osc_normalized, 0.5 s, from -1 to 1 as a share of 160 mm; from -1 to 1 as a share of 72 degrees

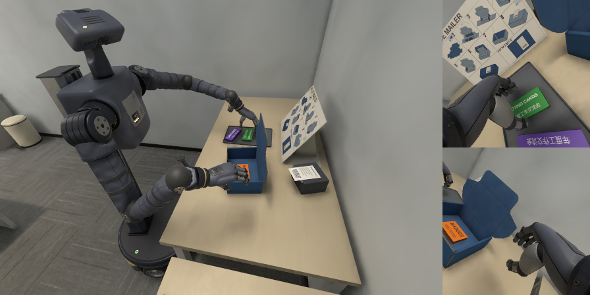R 524 -266 194, 43 19 -88, 80 37 47, 42, tips 14 18 124, 21 75 125, 4 75 125, -13 75 122, -27 77 109. L 623 281 59, 0 -1 -100, -97 25 0, 70, tips 15 -4 125, 21 -89 126, 4 -89 126, -13 -90 122, -27 -91 109. Base. Camera 513 -735 721, -5 79 -62, 100 2 -6

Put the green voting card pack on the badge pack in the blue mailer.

[0.000, 0.000, 0.000, 0.000, 0.000, 0.000, 0.14, 0.000, 0.000, 0.000, 0.000, 0.000, 0.000, 0.000, 0.000, 0.000, 0.000, 0.000, 0.000, 0.000, 0.000, 0.000, 0.007, -0.003, -0.239, 0.000, 0.000, 0.000, -0.47, 0.000, 0.000, 0.000, 0.000, 0.000, 0.000, 0.000, 0.000, 0.000, 0.000, 0.000, 0.000, 0.000, 0.000, 0.000, 0.000, 0.000, 0.000]
